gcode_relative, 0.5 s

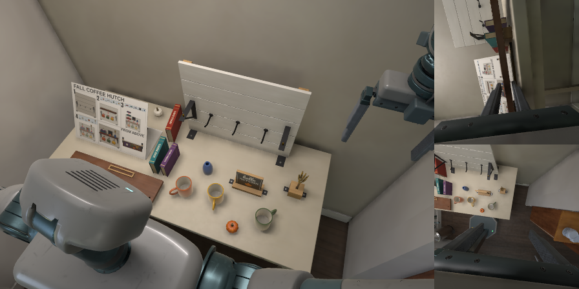R 439 -411 708, 0 0 -100, 0 -100 0, 128. L 340 494 33, 100 1 1, 1 0 -100, 29. Base. Camera 13 -217 1200, 52 22 -83, 36 -93 -2

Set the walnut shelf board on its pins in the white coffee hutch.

T2 G91 G1 X7.6 Y-0.6 Z0.2
